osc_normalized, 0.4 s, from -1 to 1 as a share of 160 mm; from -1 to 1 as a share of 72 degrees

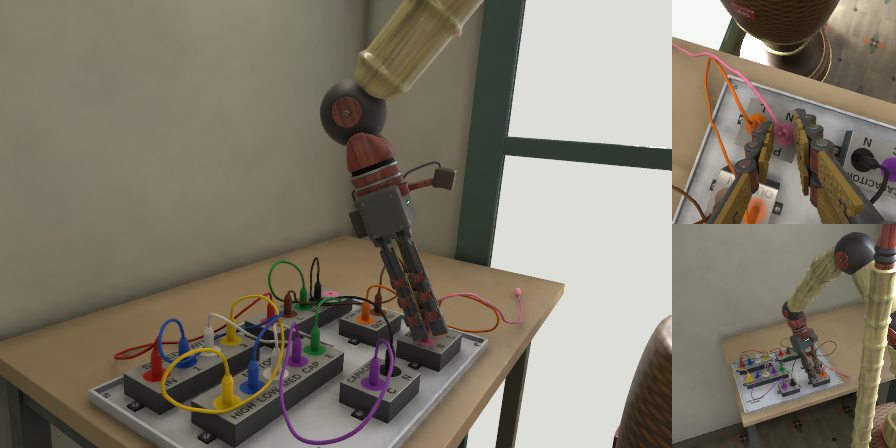R 407 210 66, -36 -20 -91, -47 88 -1, 22. Camera 107 736 316, 65 -73 -22, -74 -67 6

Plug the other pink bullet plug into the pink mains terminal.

[0.090, 0.049, 0.017, 0.000, 0.000, 0.000, 0.67]
